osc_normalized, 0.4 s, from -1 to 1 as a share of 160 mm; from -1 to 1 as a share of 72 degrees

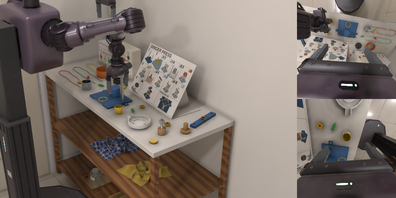R 392 -165 148, 0 0 -100, -99 -17 0, 110. L 444 -13 469, 0 0 -100, 0 100 0, 110. Base. Camera -760 -1754 1040, 58 68 -44, 76 -65 0

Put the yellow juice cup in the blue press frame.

[0.001, 0.002, -0.322, 0.002, 0.001, 0.151, -0.27, -0.062, 0.171, -0.235, 0.001, 0.001, 0.311, -1.00, 0.000, 0.000, 0.000]
